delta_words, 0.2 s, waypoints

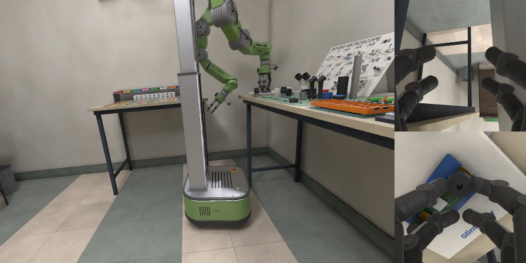R 472 71 1330, 0 100 -1, -70 0 -72, 21, tips 18 -19 147, 18 19 146, -18 10 144, -18 -9 144. L 89 211 1411, -66 74 14, -20 0 -98, 49, tips 18 33 147, 18 -33 146, -18 -33 146, -18 33 146. Base. Camera 943, -2 26 97, 100 8 0

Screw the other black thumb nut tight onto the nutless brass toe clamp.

R right 8 down 1 away 5 cw 30 tipright 1 close 15t501506498i500493498m500501500r500499500 L left 1 near 1 tipaway 0 close 1t500500500i500499500m500499500r500499500 B500500500
